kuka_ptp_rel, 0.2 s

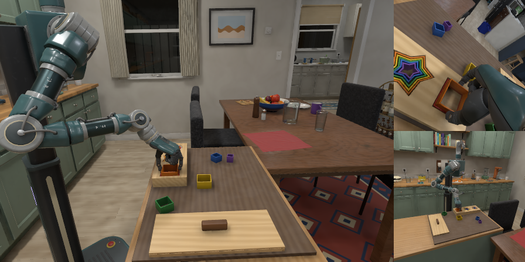R joints -43 13 17 129 -4 -59 43, 253 -341 68, 0 -1 -100, 76 -65 0, 41, tips 16 8 125, 15 82 126, 7 45 63, -10 43 56, -22 41 51. Torso joints 845. Base. Camera -205 -971 492, 65 68 -34, 72 -70 -2

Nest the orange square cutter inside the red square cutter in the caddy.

PTP_REL {A1 -0.25, A2 0.09, A3 0.21, A4 0.48, A5 0.24, A6 -0.27, A7 -0.05}
GRIP(42.8)
SET_thumb({thumb_x 0.4, thumb_y -2.4, thumb_z 0.0})
SET_index({index_x -0.1, index_y 2.0, index_z 0.0})
